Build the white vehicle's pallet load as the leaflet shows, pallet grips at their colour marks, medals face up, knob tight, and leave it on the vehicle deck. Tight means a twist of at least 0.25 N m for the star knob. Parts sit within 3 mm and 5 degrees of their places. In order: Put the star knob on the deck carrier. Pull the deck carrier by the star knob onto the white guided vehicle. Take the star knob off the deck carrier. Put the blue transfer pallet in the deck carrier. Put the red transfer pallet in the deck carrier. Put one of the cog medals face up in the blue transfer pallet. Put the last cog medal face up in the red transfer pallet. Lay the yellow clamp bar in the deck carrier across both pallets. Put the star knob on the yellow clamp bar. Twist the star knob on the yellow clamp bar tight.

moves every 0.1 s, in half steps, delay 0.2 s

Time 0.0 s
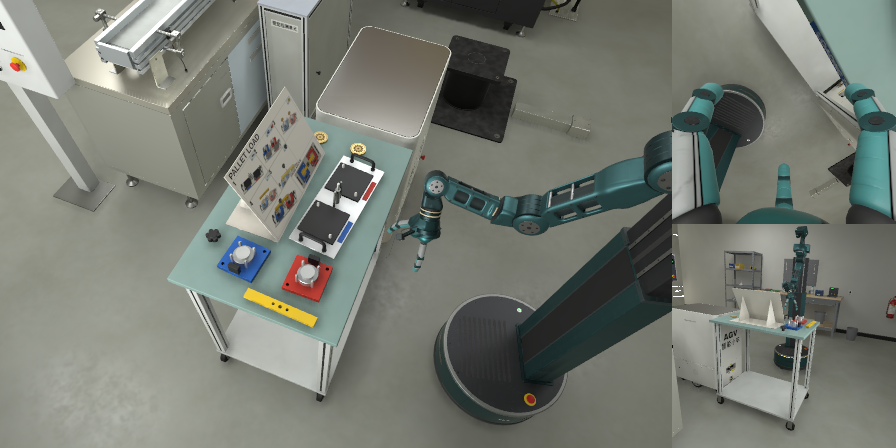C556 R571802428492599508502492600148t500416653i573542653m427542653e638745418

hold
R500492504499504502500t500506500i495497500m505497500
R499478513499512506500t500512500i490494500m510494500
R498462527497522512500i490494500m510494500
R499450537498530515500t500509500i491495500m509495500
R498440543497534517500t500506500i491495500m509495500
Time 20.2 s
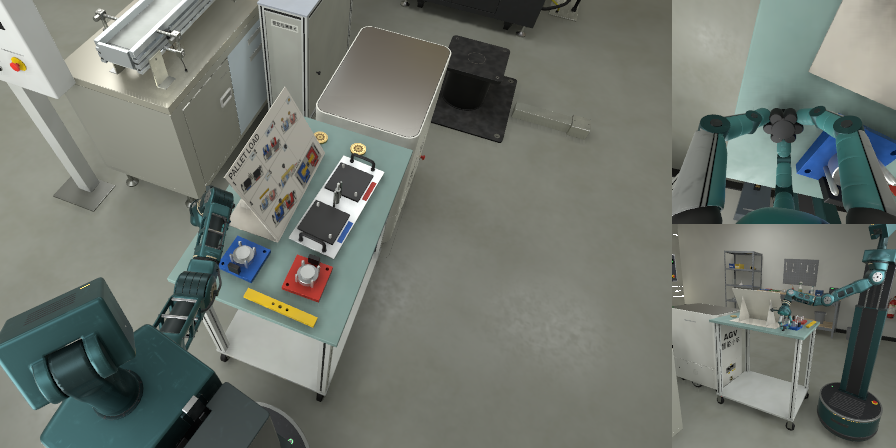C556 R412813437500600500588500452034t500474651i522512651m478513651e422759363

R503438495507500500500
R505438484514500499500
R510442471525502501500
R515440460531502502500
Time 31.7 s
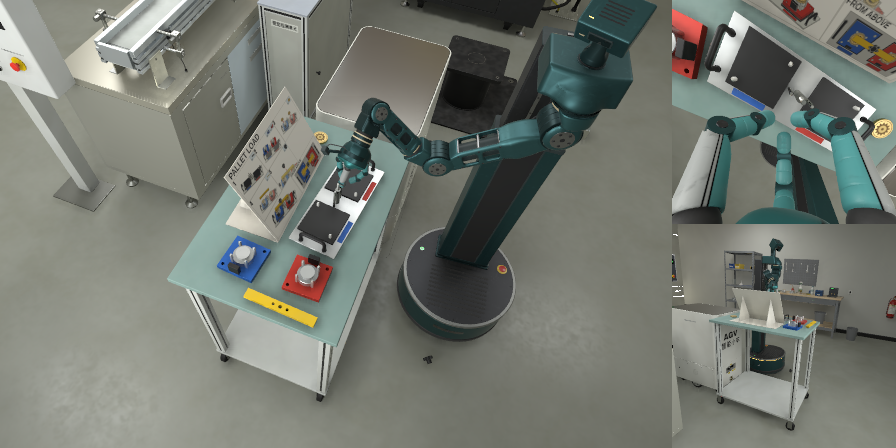C556 R516776469483598499541509591023t500479652i516509651m483510651e586761479

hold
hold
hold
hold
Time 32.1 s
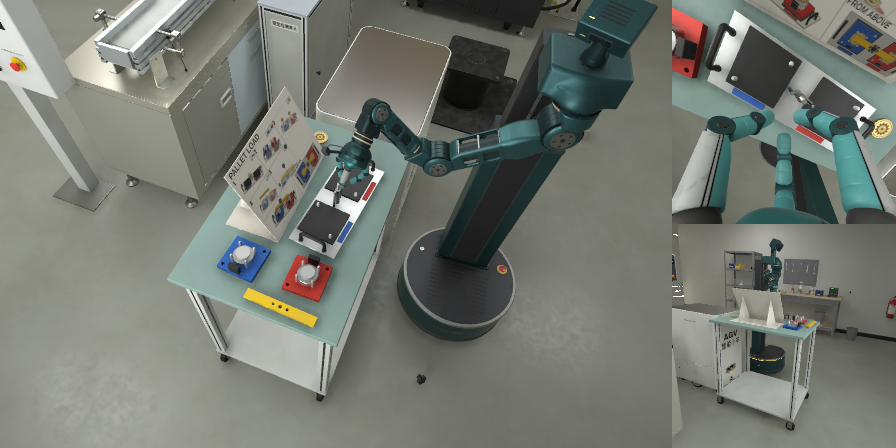C556 R516776468482598499541508591027t500478652i519511652m481511652e586761479

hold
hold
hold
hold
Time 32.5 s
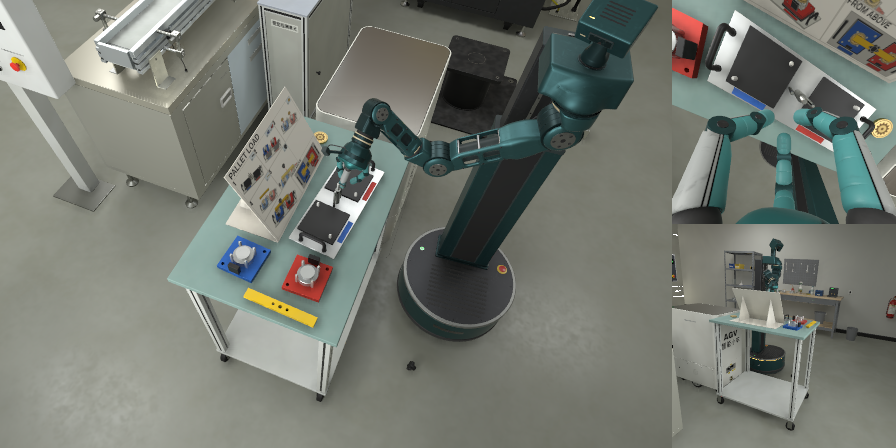C556 R517776468482598499541508591027t500478652i519511653m481511652e586761479

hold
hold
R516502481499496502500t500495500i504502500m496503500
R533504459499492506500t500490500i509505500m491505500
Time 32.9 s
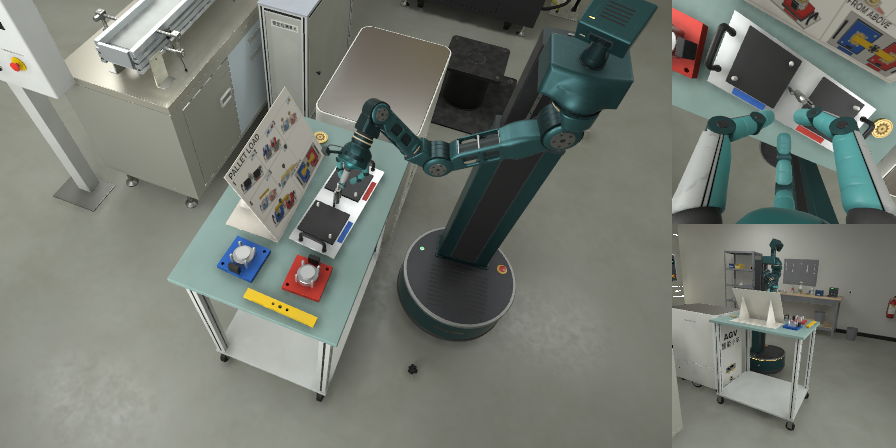C556 R517776468482598499541508591027t500478652i519511653m481511652e586761479

R554506432498488511500t500485500i513507500m487508500
R568506417497486512500t500483500i515509500m484509500
R575508410497486510500
R575510410498484508500
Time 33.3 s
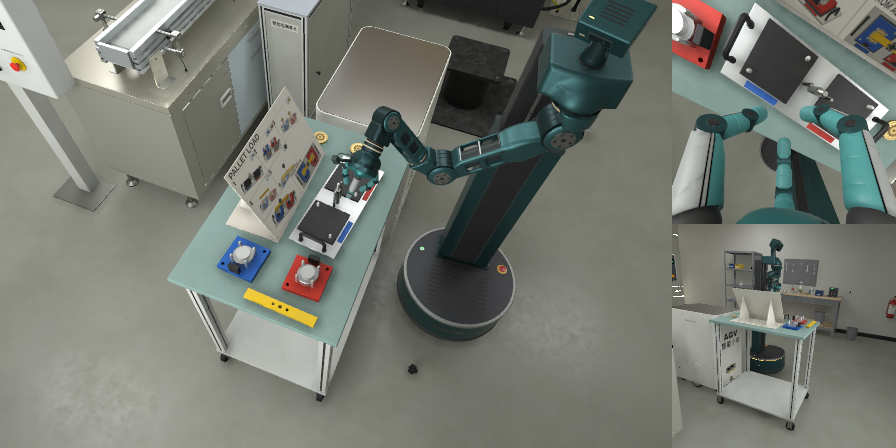C556 R524777459477597497535511593050t500466652i528516653m472516652e590767476

R576510408496484507500
R575510410495484504500
R575508410495482501500
R575508410496482500500
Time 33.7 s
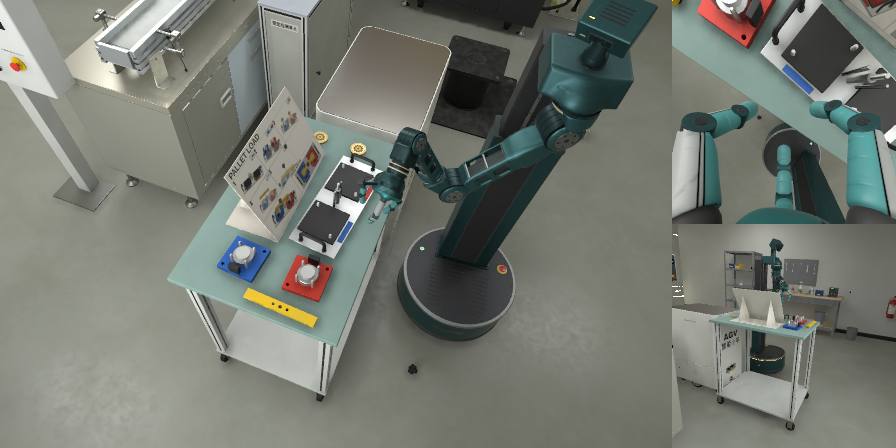C556 R539779439471595492524515596070t500457652i537521653m462522652e599777466

R576506408497482498500
R577506411497480498500
R577506411497480498500
R578504412497478498500
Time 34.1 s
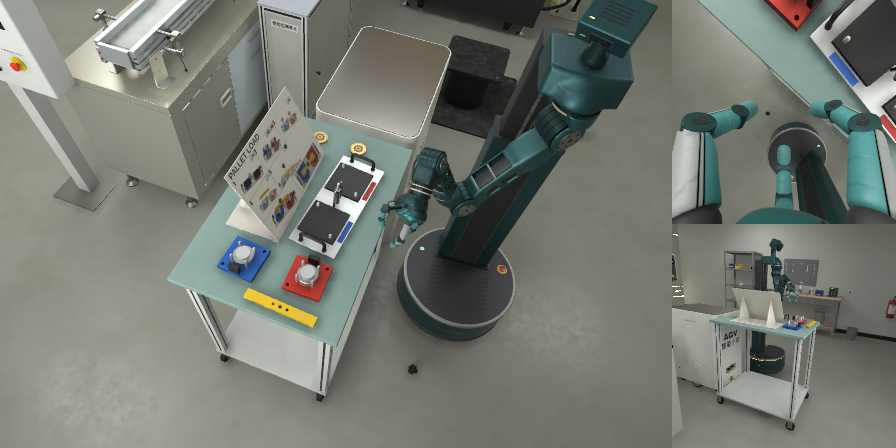C556 R552780423472595487513518598070t500457652i537522653m462522652e607783458

R580502413498478496500
R581500415498478496500
R578500416499478497500
R574498423501478498500
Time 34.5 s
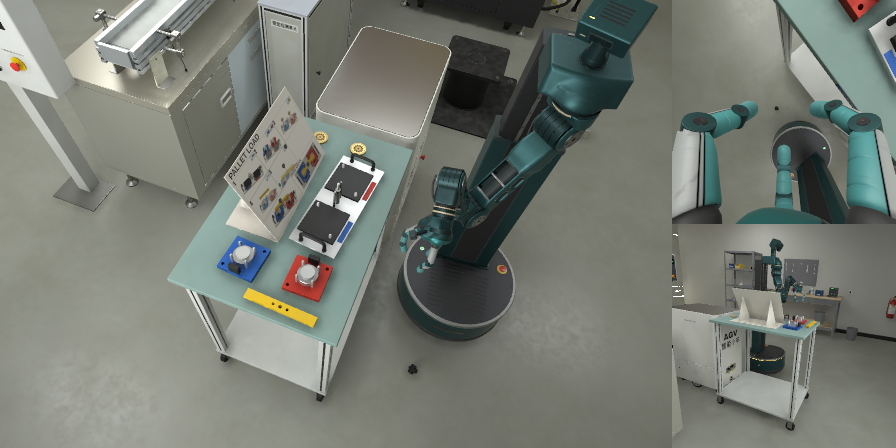C556 R570781402476595481497519598070t500457652i537522653m462522652e614785449

R559498440500480500500
R541498459498486499500
R521498477
hold
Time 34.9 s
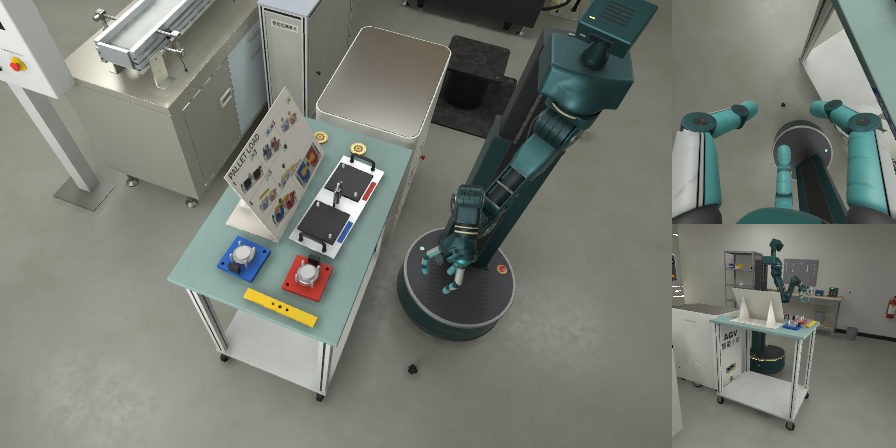C556 R583781389479595478485519597070t500457652i537522653m462522652e619785440

R500500500
hold
hold
hold
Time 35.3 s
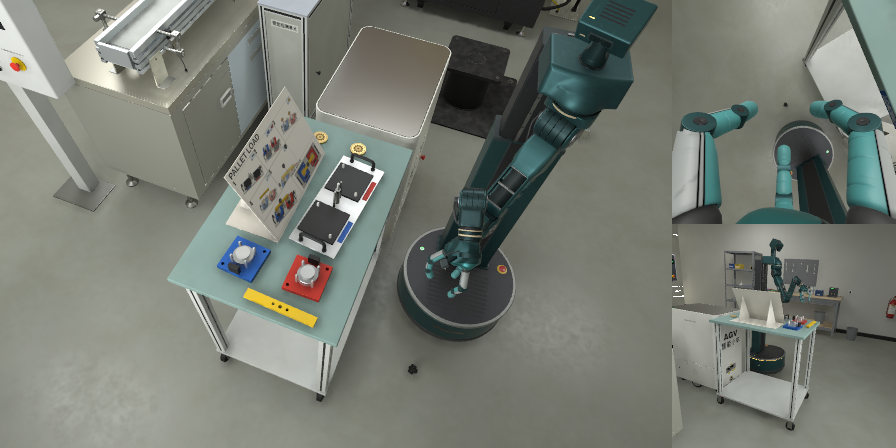C556 R585781386480595477482520596070t500457652i537522653m462522652e620785439

R500502500
R500506500
R500512500e498512499
R500520500e498520496
R500526500e498528496
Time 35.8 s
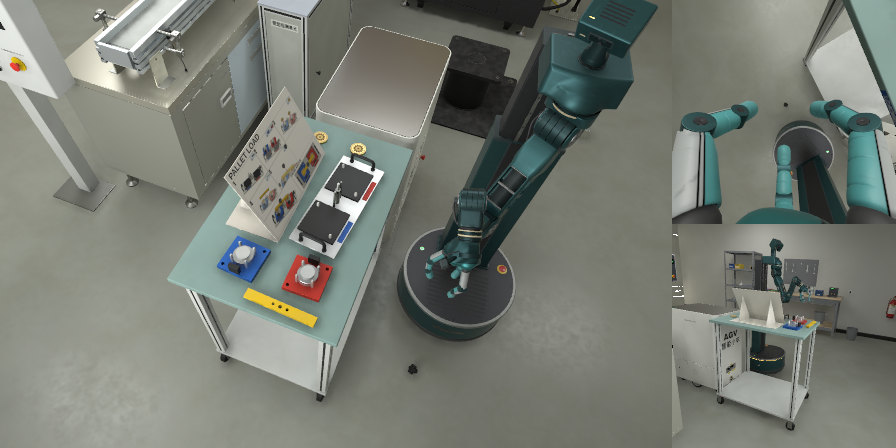C556 R585781386481595477482520596070t500457652i537522653m462522652e621785439

R500532500e498532499
R500540500e498540499
R500546500e500544500
R500550500e503546502
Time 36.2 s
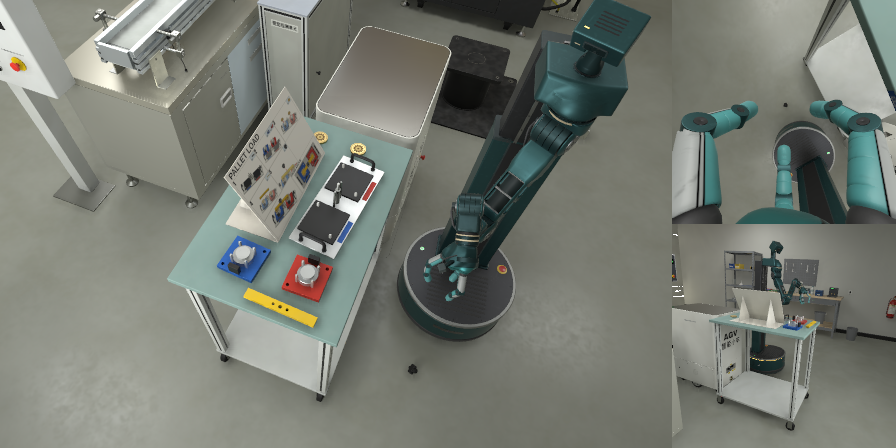C556 R585788386481595477482520596070t500457652i537522653m462522652e620791439

R500554500e507548504
R500552500e505548503
R500548500e502546501
R500544500e500544500
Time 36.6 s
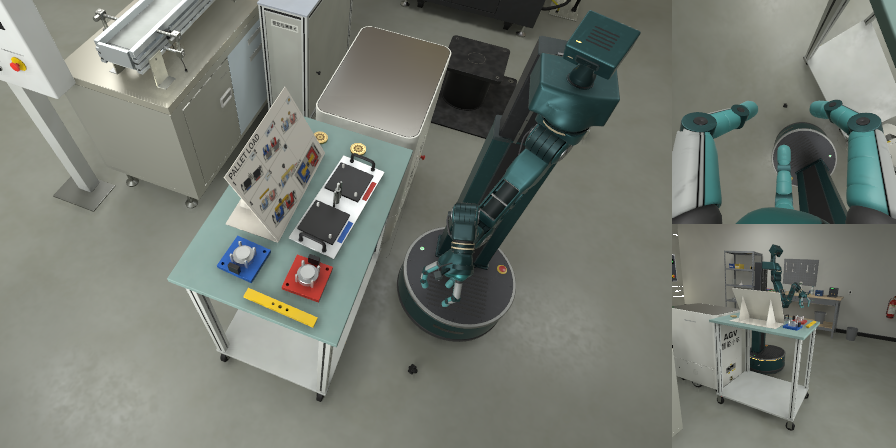C556 R585798386480595477482520596070t500457652i537522653m462522652e621800440

R500544500e500542500
R500540500e499542497
R502542501e499544497
R500544500e499544497
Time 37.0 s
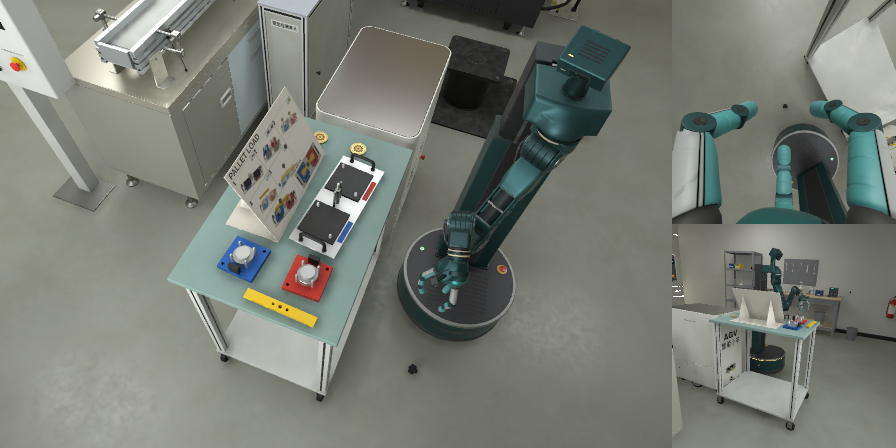C556 R585807386480595477482520596070t500457652i537522653m462522652e621810440

R500548500e500546500
R500548500e500546500
R500544500e500546500
R500542500e499542497
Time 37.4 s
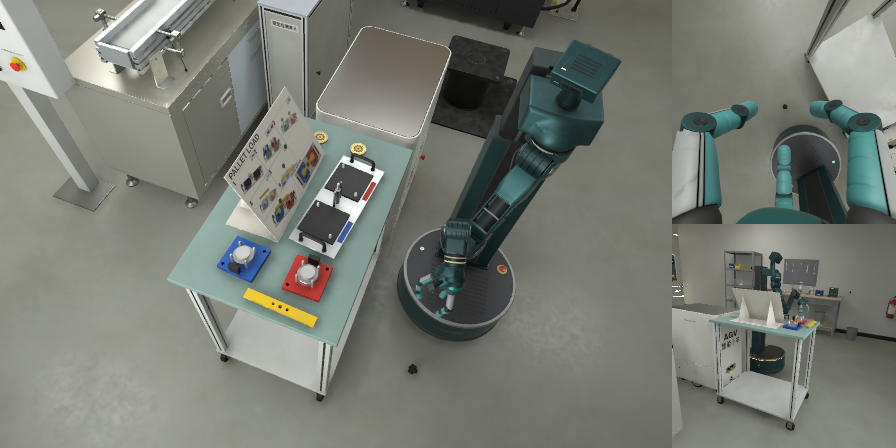C556 R585815386480595477482520596070t500457652i537522653m462522652e621819440

R500544500e500544500
R500546500e500544500
R500544500e500544500
R500542500e499542497
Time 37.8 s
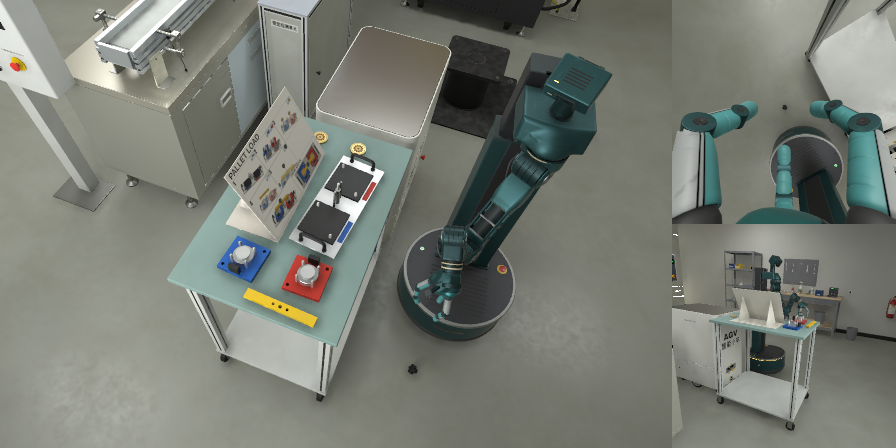C556 R585825386480595477482520596070t500457652i537522653m462522652e621828440

R502544501e500544500
R500544500e500544500
R500544500e500544500
R500546500e500544500
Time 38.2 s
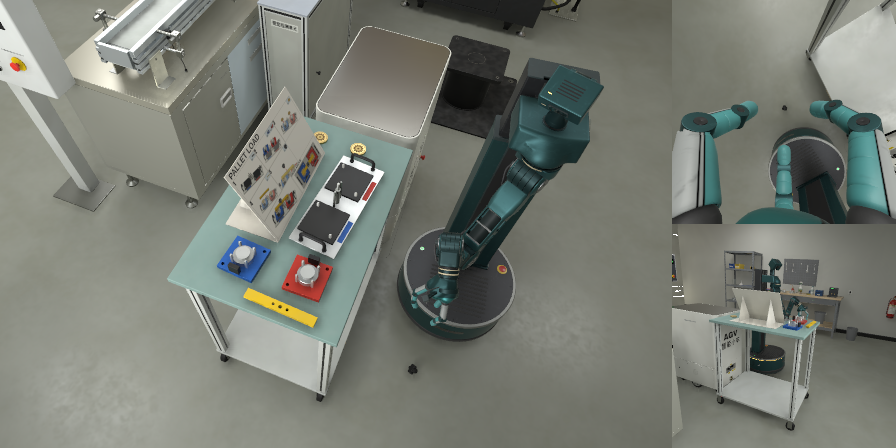C556 R585835386481595477482520596070t500457652i537522653m462522652e621837440

R500544500e501544498
R500542500e499542497
R500542500e499542497
R500546500e500544500
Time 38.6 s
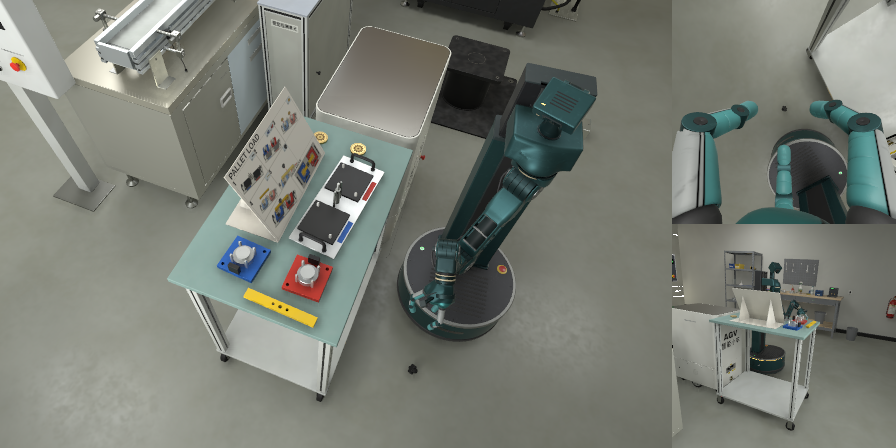C556 R585844386480595477482520596070t500457652i537522653m462522652e621846440

R500544500e500544500
R500542500e499542497
R500542500e499542497
R500546500e500544500
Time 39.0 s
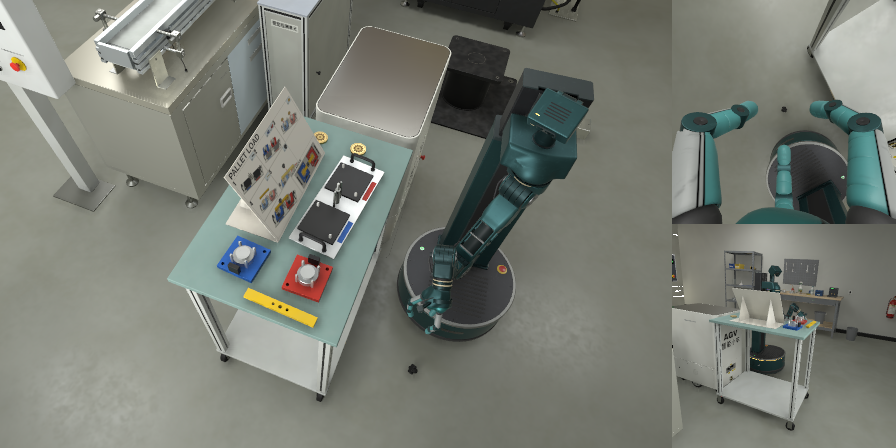C556 R585853386481595477482520596070t500457652i537522653m462522652e621855440

R500546500e500544500
R502544501e500544500
R502542501e499542497
R500544500e499544497
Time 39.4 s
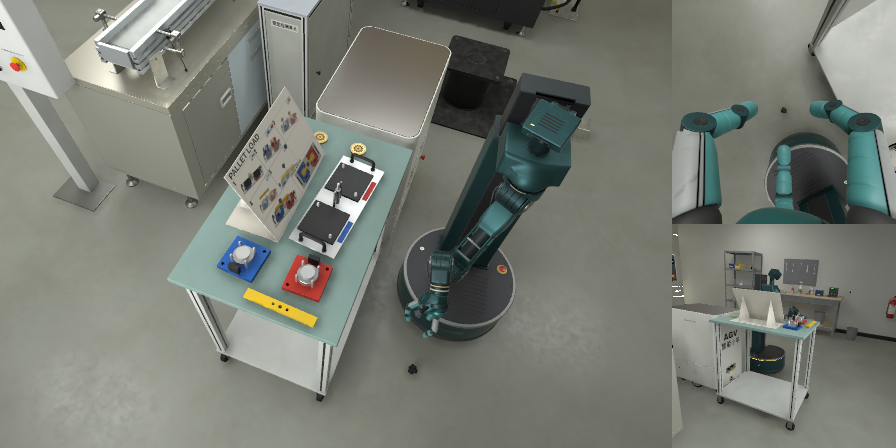C556 R585861386481595477482520596070t500457652i537522653m462522652e621864440

R501546498e499546497
R500546500e500546500
R500544500e500544500
R500540500e497540498
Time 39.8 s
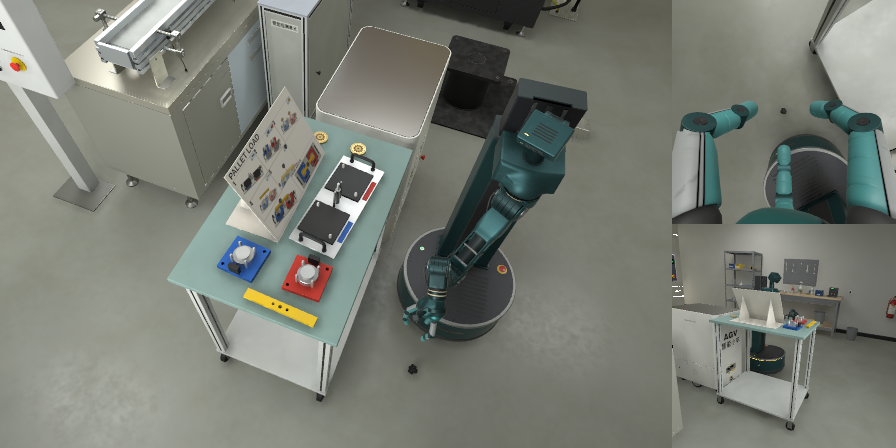C556 R585871386481595477482520596070t500457652i537522653m462522652e621874440

R500532500e492538493
R500524500e494528494
R500518500e497518498
R500512500
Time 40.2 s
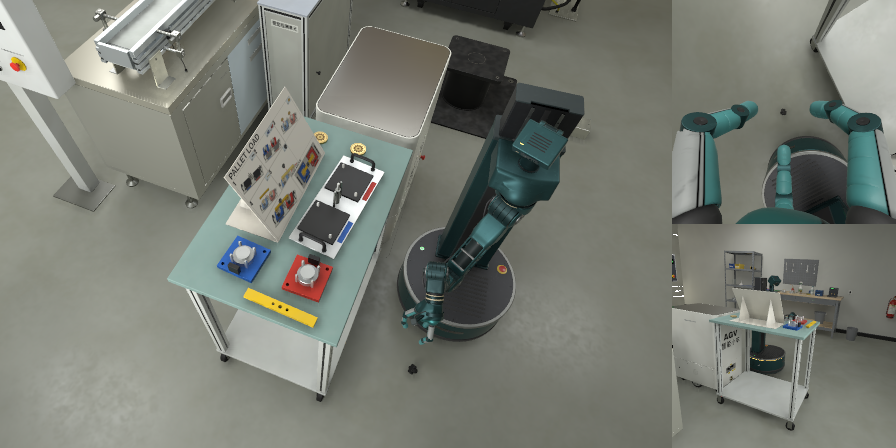C556 R585879386481595477482520596070t500457652i537522653m462522652e620882439

hold
hold
hold
hold
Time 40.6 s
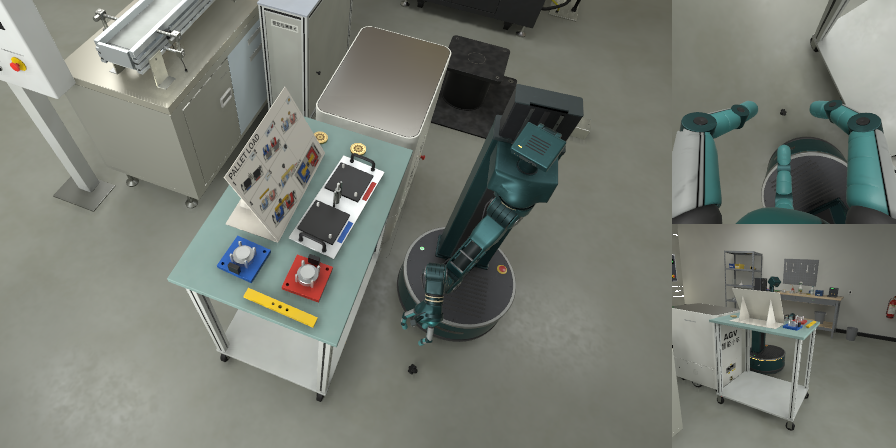C556 R585881386481595477482520596070t500457652i537522653m462522652e620885439

R500506500e498506499
R500516500e498516499
R500532500e498532499
R500544500e500544500
R500556500e505552503
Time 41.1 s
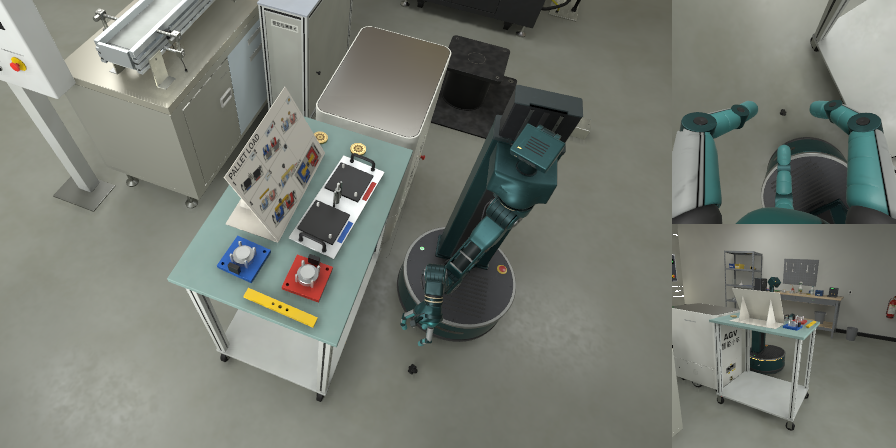C556 R585883386481595477482520596070t500457652i537522653m462522652e620886439

R500558500e507552504
R500552500e503548502
R500548500e500546500
R500546500e500546500
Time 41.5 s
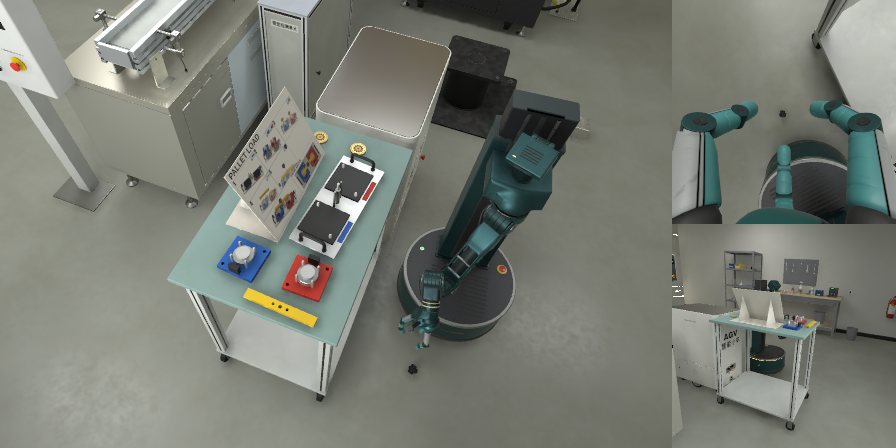C556 R585893386480595477482520596070t500457652i537522653m462522652e621896440

R500546500e500546500
R500546500e500544500
R500544500e500544500
R500540500e498540496
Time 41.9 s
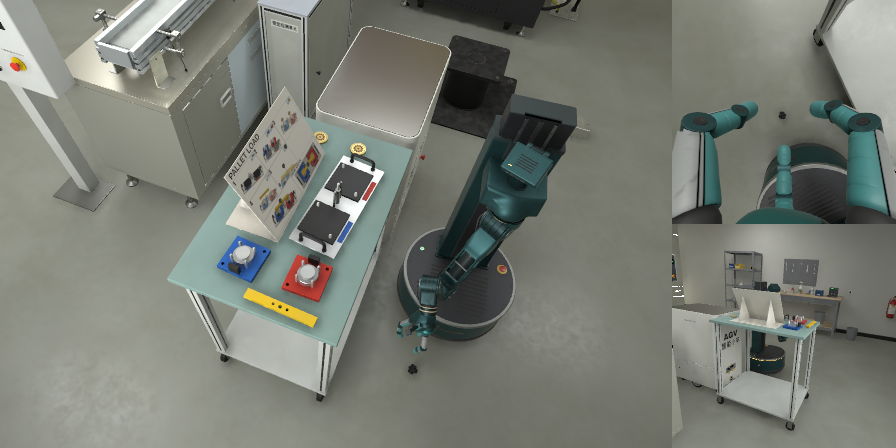C556 R585903386480595477482520596070t500457652i537522653m462522652e621906440

R500528500e491536492
R500514500
hold
hold
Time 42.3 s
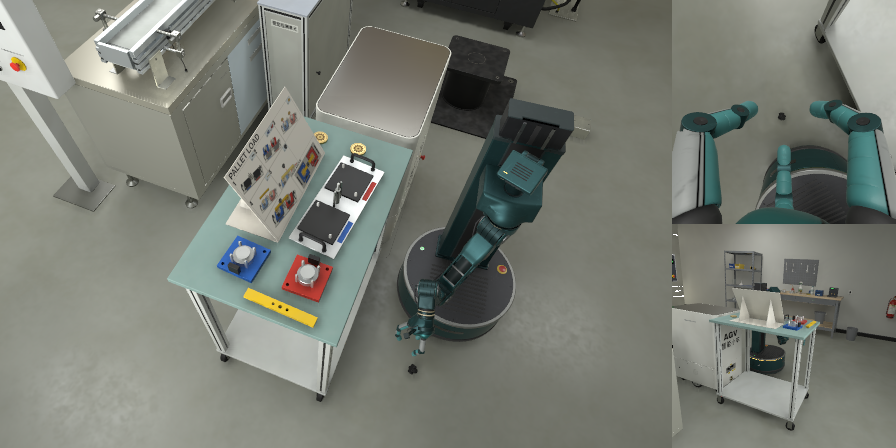C556 R585911386481595477482520596070t500457652i537522653m462522652e620914439

R502502501
hold
R502504501t500502500i498499500m502499500
R506522501502498501500t500508500i493496500m507496500
